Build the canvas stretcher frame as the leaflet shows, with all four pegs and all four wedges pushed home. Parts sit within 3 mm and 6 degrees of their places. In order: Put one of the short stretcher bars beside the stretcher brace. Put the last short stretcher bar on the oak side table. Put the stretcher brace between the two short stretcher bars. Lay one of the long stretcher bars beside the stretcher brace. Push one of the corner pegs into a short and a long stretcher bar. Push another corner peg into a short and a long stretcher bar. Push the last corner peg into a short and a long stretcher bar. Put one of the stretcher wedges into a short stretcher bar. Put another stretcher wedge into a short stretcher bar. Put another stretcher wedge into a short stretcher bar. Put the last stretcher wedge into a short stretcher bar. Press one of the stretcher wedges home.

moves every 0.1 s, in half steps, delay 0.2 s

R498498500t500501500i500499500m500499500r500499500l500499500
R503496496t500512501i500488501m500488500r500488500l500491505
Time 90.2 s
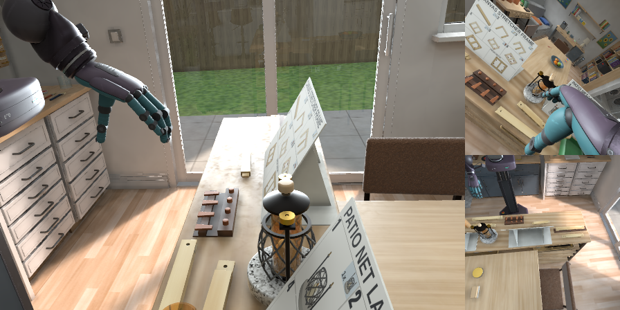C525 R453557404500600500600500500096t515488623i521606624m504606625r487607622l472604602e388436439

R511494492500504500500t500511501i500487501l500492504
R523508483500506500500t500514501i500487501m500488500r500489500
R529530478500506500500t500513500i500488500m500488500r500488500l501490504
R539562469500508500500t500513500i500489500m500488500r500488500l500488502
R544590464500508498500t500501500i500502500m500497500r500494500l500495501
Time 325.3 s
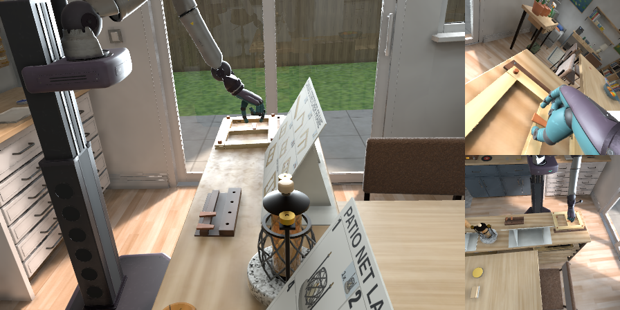C525 R514626604500600500600500495025t515519624i515574625m506543574r490540566l478539560e448494603

Rt500503500
Rt500500499
Rt500506499i500494499m500500499r500500498l501500499
Rt500502500i500498500m499500500r500500499l501500500
Rt500505500i500495499m500500498r500500498l501500498
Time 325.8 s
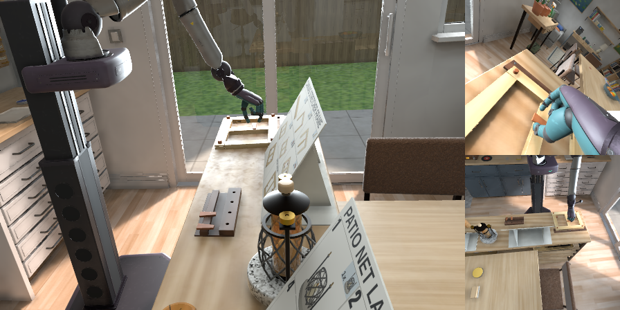C525 R514626604500600500600500495016t515525624i515567625m507543574r490540566l478539560e448494603

Rt500499501i499502501m500500501r500500501l500500501
Ri499502500l500500501
Rl500500501
Ri500501500
hold
hold
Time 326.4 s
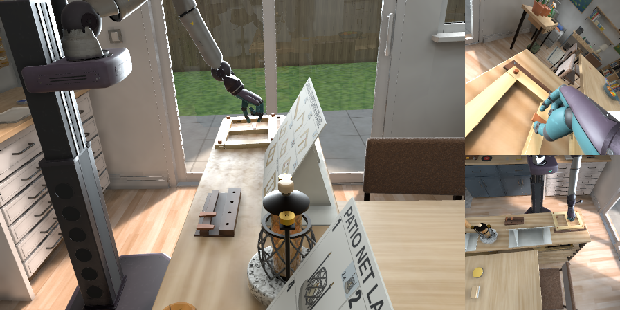C525 R514626604500600500600500495013t515527625i515567626m506543574r490540566l479539560e448494603

R500502500
R500508500
R500514500
R498516498
R498516498
R498514498
R498512498
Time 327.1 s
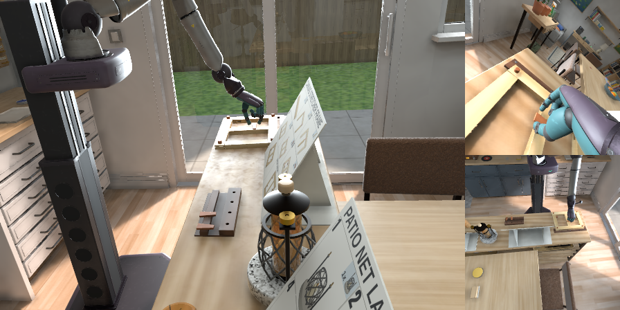C525 R514628604500600500600500495013t515527625i515567626m506543574r490540566l479539560e448496603

R498508500
hold
hold
R496500497
Rt500506500i500494500
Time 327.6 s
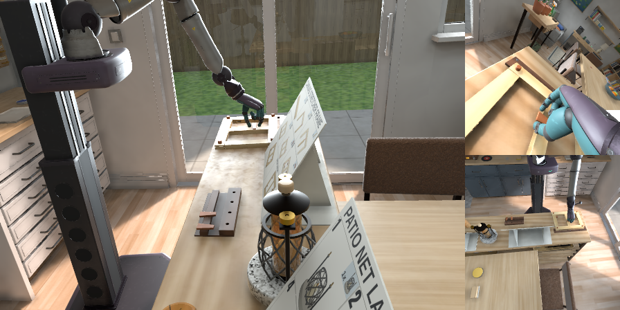C525 R514630605500600500600500495013t515527625i515567626m506543574r490540566l479539560e449498603

hold
R498498498t500506500i501494500
Rt500501499
Rt501506498i501493498m500500499r500500499l500500499
Rt501511496i501489496m500500497r500500497l500500497
Rt501514496i502487495l501500497
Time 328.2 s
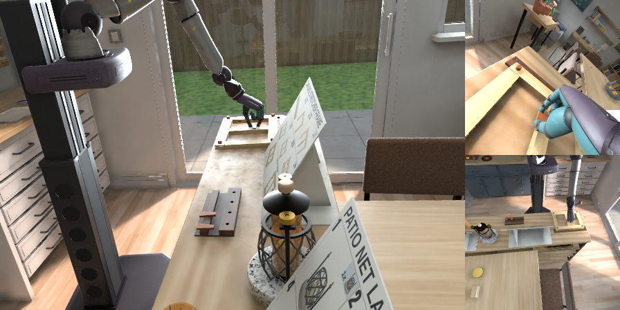C525 R514630604500600500600500495007t515531625i516562626m506543574r490540566l479539560e449499603

Rt501514496m500500497r500500497
Rm500500497r500500497l501501497
Rm500500497
Rm500500497r500500497
Rm500500497r500501497l500500498
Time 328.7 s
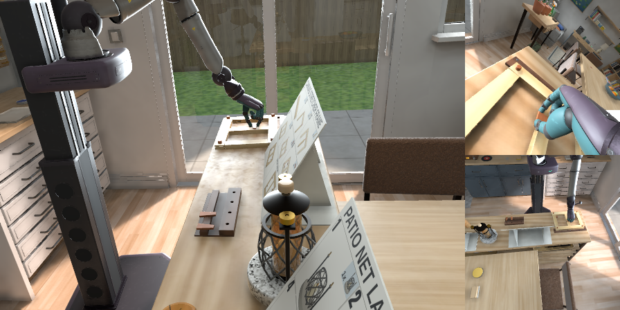C525 R514630605500600500600500495006t515532624i516560625m507544570r490540561l479540555e449499603

hold
R498496498m500500497r500501497l500500498
R498492498
R498486498t502513496m500500497r500501498l500501499
R498480498
R499476492
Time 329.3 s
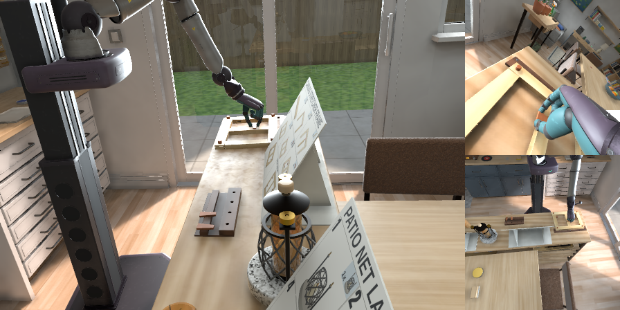C525 R514630605500600500600500495006t515532624i516560625m507544565r490541557l479540552e449498603

R501478480500502500500m500501499r499501499l500501499
R504484458
R508492434498504500500
R511496413498506500500
R513498401498506500500
